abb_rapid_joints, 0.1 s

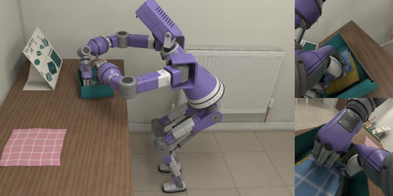R joints 124 23 -93 62 125 -69 -68, 601 -32 36, 0 0 -100, -16 99 1, 19, tips 15 30 124, 21 64 125, 4 64 125, -12 61 121. L joints 121 29 -89 95 96 -54 -18, 521 -42 37, 0 0 -100, -16 99 0, 18, tips 15 -31 125, 21 -64 125, 4 -63 125, -12 -63 122. Torso joints 274. Base. Camera 461 1681 1051, -11 -84 -54, -99 10 6
T_ROB_R: MoveAbsJ [124.0,23.3,-93.1,61.7,124.8,-69.4,-68.4], vmax, fine, tool0;
T_ROB_R: g_MoveTo 18.8;
T_ROB_R: Set_thumb [14.8,30.4,124.2];
T_ROB_R: Set_index [21.0,64.3,125.2];
T_ROB_R: Set_middle [4.1,63.9,124.8];
T_ROB_R: Set_ring [-12.3,61.4,121.2];
T_ROB_L: MoveAbsJ [120.8,28.6,-88.8,95.4,96.1,-53.6,-17.7], vmax, fine, tool0;
T_ROB_L: g_MoveTo 17.9;
T_ROB_L: Set_thumb [15.3,-30.6,124.6];
T_ROB_L: Set_index [21.0,-63.8,125.4];
T_ROB_L: Set_middle [4.0,-63.4,125.2];
T_ROB_L: Set_ring [-12.3,-63.2,121.9];
Set_torso [274.5];
Set_base [0.0,0.0,0.0];

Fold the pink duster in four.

T_ROB_R: g_MoveTo 18.4;
T_ROB_R: Set_thumb [14.4,29.2,124.3];
T_ROB_R: Set_index [20.9,63.5,125.7];
T_ROB_R: Set_middle [4.1,62.9,124.8];
T_ROB_R: Set_ring [-12.8,63.9,121.7];
T_ROB_L: g_MoveTo 18.2;
T_ROB_L: Set_thumb [15.3,-30.1,124.7];
T_ROB_L: Set_index [21.0,-63.2,125.2];
T_ROB_L: Set_middle [4.3,-64.1,125.0];
T_ROB_L: Set_ring [-12.0,-64.0,121.9];
Set_base [-0.1,0.1,0.0];
